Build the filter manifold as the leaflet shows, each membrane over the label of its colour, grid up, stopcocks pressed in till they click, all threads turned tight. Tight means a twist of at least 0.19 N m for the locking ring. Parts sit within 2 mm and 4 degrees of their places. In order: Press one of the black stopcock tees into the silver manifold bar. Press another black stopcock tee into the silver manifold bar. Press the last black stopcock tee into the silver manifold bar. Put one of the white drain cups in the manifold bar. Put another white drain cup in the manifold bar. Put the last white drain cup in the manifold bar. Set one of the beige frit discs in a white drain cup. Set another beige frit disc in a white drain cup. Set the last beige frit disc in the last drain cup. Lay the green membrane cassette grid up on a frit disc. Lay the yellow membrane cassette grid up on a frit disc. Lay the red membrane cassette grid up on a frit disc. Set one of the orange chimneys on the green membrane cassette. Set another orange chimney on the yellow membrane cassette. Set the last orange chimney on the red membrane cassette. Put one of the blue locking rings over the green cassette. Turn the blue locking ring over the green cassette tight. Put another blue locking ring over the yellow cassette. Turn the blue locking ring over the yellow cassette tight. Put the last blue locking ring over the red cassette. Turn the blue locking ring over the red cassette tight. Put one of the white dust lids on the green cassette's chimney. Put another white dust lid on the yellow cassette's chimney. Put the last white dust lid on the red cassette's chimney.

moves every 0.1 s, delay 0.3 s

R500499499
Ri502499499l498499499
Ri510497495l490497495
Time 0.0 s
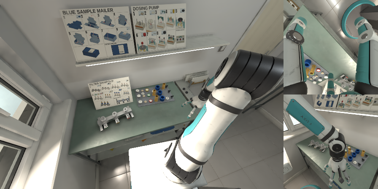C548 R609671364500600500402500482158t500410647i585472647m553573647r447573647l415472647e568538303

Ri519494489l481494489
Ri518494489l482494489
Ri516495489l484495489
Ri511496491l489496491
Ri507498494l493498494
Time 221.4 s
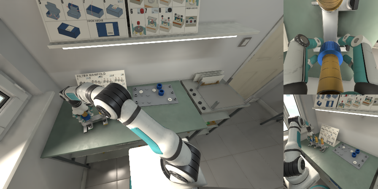C548 R400672351500600500454500411066t500459647i539487647m524533646r476533647l461487646e483568307

R501499499500448500500
R501499499500448501500
R501498499500463501500
R502498499500484500500
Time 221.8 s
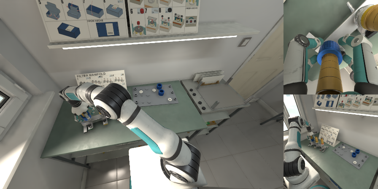C548 R400672351501600500539499408066t500459647i539487647m524533646r476533647l461487646e482568307

hold
Rt500501500
Rt500505500i496501500m498497500r502497500l503501500
Rt500505500r503496500l504501500
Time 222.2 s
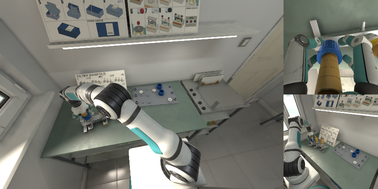C548 R400672351500600500574499433066t500459647i539487647m524533646r476533647l461487646e483568307

Rt500505500i495502500m497497500r503496500l504501500
Rt500500499i495502500m497497500r503496500l504501500
Ri495502500m498497500r503496500l500499500
Ri495501500m498496500r500499500l499500500
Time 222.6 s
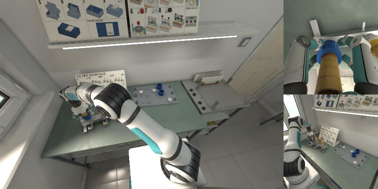C548 R400672351500600500574499433059t500463647i536488647m522531646r478530647l463488646e483568307

Ri499500500m498496500r500501500l499500500
Rt500499501
Ri501500499m497496500
Rt500502499i495502498m498497498r503495498l505501498
Rt500506498i490504497m495493497r506491497l509503497
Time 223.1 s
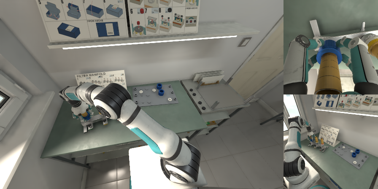C548 R400672351501600500574499433056t500461647i533489647m519526647r479529647l463488647e483568307

Rt500507498i489504497r506491497l510503497
R501499499500516500500m495493497
R501499499501537500500
R501499500501549500500r505492497
R501498500500552501500
R501498500500553501500t500504499
R501498501500553500500
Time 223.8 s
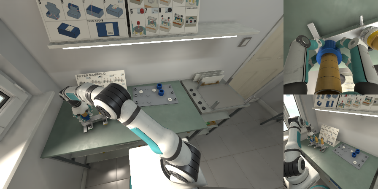C548 R400672351501600500554499416052t500463646i531490646m519525646r480528646l464488646e482568307

R501498501500553500500
R502498501501553500500
R502498502501553500500m494493497
R502498502500553500500i490502496
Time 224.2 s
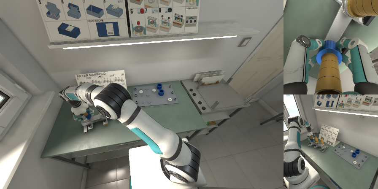C548 R400672351500600499470499405053t500464646i531490646m519526646r480528647l464489646e483568307

R503498502500553500500m495493497
R503498502500553499500
R504498502500553499500
R504498502501553500500r504490496
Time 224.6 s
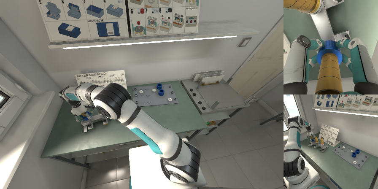C548 R400672351500600500416500446053t500464646i531491646m519526646r480529647l464489646e483568307

R505498501501553500500l508501498
R505498501500553499500
R505498501500553499500m493493496l507501498
R505498500500553499500r504489496
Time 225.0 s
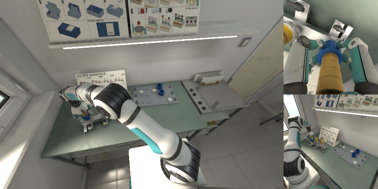C548 R400672351500600500402500521053t500464646i532491647m520527647r481530647l465490646e483568307

R505498500500553500500
R505498500500553500500l506502498
R505498499500553499500
R505498499500552499500r503490497
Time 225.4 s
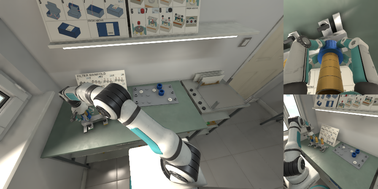C548 R400672351500600500455500589053t500465646i533491647m520527646r482529646l466489646e483568306

R504498499500552500500m491492496l505502498
R504498498500553500500i488503496r503491497l505503498
R504498498500553499500
R504498498500553499500
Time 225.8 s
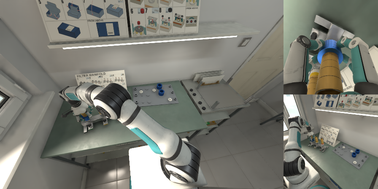C548 R400672351500600500522500598053t500464646i533490647m520526646r482528646l466489646e483568306

R503498498500553500500
R503498498500553500500
R502498498500553500500
R502498498500544499500m493494497r504493497l506505498
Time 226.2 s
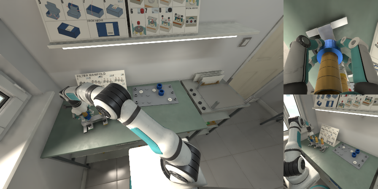C548 R400672351500600500585500553052t500463646i533490647m520526646r481528646l466488646e483568306

R502497498500524500500
hold
R501498499500501500500
Ri488504495
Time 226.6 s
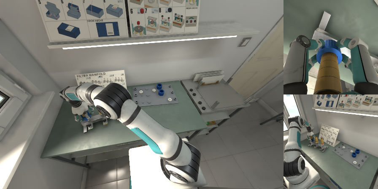C548 R400673351500600500598500482052t500463646i532490647m519525646r481527646l465488646e483568306

hold
Rt500503499i493502497m497496498r503496498l504503499
Rt500501500i499500500m499499500r501499500l501500500
Rt500499500i501500500m501500500r500501500l499500500
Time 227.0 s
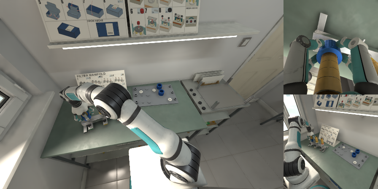C548 R400673351500600500597500475052t500463646i532490646m518526646r481528646l465488646e483568306

Rt500499500i501500500m500501500l499500500
Rt500499500m500501500r499500500l499500500
Rt500499500i501499500r499501500l499500500
Rt500497500i503499500m502503500r498502500l497499500
hold
Rt500499500i503499500r498502500l499500500
Ri503499500m503504500r498502500
R502498499500492500500r498502500
R502498499500472500500
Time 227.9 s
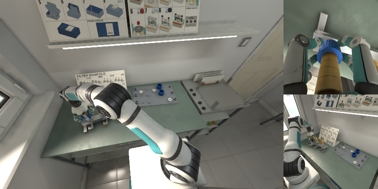C548 R400672351500600500597500475061t500459647i537489647m521530647r478531647l461487647e483568307

R501498499500455500500
R501499499500448500500i500499500
R501499499500447500500
R502499499500447500500
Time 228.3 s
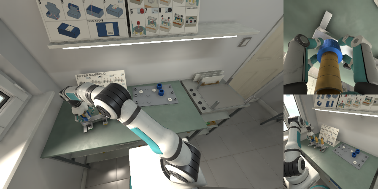C548 R400672351500600500599500512065t500459647i539488647m524533647r476533647l461487647e483568307

R501499499500447500500
R501499499500448500500
R501498499500448500500
R502498499500447500500
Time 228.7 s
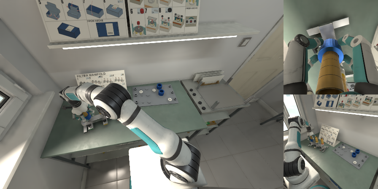C548 R400672351500600500561500579066t500459647i539487647m524533647r476533647l461487647e483568307

R502499499500447500500
R501499500500447500500
R501499500499448500500
R501499499499448500500
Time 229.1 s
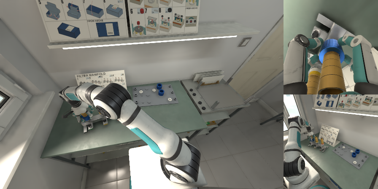C548 R400672351500600500496500600066t500459647i539487647m524533647r476533647l461487647e483568306

R501499499500447500500
R501498499500447501500
R502498499500447500500
R502498499500448500500
